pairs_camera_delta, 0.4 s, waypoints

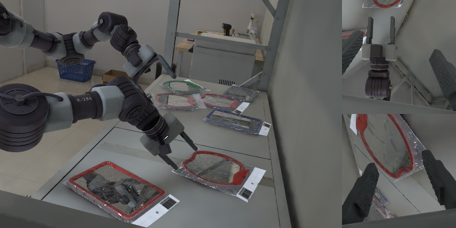R 39 122 927, 55 62 56, -73 69 -4, 66. L -37 -84 1017, 55 75 -36, 71 -65 -28, 104. Camera 517, 12 -92 -37

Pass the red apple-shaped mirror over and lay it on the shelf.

R: position x=-34 y=-61 z=-47 rotation rx=+3.4 ry=+3.3 rz=-6.9 grip=+38 | L: position x=+0 y=+0 z=-1
